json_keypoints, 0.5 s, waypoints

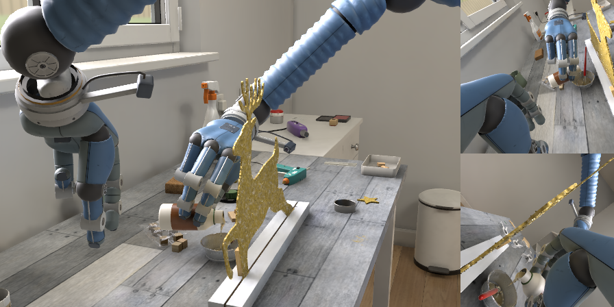R 791 164 88, 25 52 -82, -22 85 48, 43, tips 26 39 198, 42 107 199, 11 108 199, -19 69 90. L 840 402 147, 0 0 -100, -50 87 0, 34, tips 26 -44 198, 42 -105 200, 11 -105 199, -18 -65 106. Camera 352 996 441, 39 -89 -24, -92 -40 -1
{"right": {"points": [761.5, 101.8, 185.8, 798.2, 137.6, 72.8, 784.4, 191.2, 102.9], "thumb": [26.4, 38.7, 198.1], "index": [42.5, 107.0, 199.4], "middle": [11.1, 108.2, 198.6], "ring": [-18.6, 68.7, 90.3]}, "left": {"points": [840.0, 401.8, 267.4, 826.1, 425.8, 147.5, 853.4, 378.6, 147.2], "thumb": [26.0, -44.4, 197.6], "index": [41.9, -104.7, 200.1], "middle": [11.1, -104.9, 199.0], "ring": [-18.5, -64.7, 106.0]}}

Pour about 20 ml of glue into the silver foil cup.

{"right": {"points": [761.4, 101.7, 186.1, 796.5, 143.7, 76.6, 785.9, 184.7, 99.6], "thumb": [30.4, 83.3, 184.1], "index": [39.6, 85.0, 193.1], "middle": [10.0, 89.7, 192.1], "ring": [-18.5, 68.8, 90.3]}, "left": {"points": [840.0, 401.8, 267.4, 826.1, 425.9, 147.5, 853.4, 378.5, 147.3], "thumb": [26.2, -44.5, 197.6], "middle": [11.1, -104.8, 199.0], "ring": [-18.5, -64.3, 105.5]}}
